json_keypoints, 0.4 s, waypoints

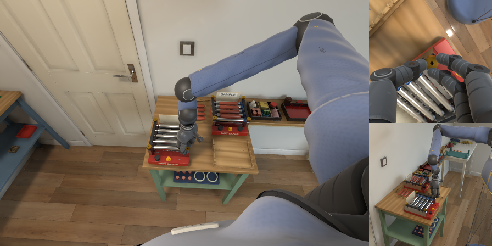R 549 -191 122, 1 -1 -100, -45 90 -1, 8, tips 0 -18 175, 15 19 178, -15 5 176. Base. Head -19 51. Camera 130 -32 873, 59 -20 -78, -33 -94 0
{"arm": {"points": [548.7, -190.6, 242.2, 555.5, -203.7, 122.3, 543.2, -179.1, 122.1], "thumb": [0.0, -17.8, 175.1], "index": [15.2, 19.3, 177.8], "middle": [-15.2, 5.1, 176.3]}, "base": [0.0, 0.0, 0.000], "head": [-0.333, 0.887]}

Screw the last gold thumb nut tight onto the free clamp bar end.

{"arm": {"points": [546.8, -192.6, 241.8, 547.2, -203.5, 121.8, 547.0, -183.5, 121.7], "thumb": [0.0, 4.9, 164.1], "index": [15.2, -4.5, 167.8], "middle": [-15.2, -6.0, 171.1]}, "base": [0.1, -0.1, 0.000]}
